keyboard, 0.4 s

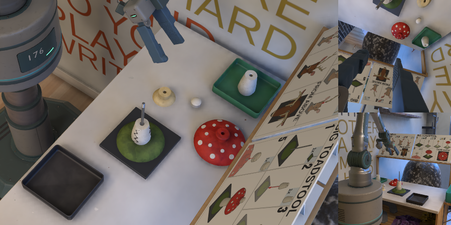R 95 943 808, 60 74 -31, 47 -1 88, 62. Camera 1317, 7 84 54, 100 -8 0

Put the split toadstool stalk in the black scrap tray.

> a39 f97 s32 k1 e5
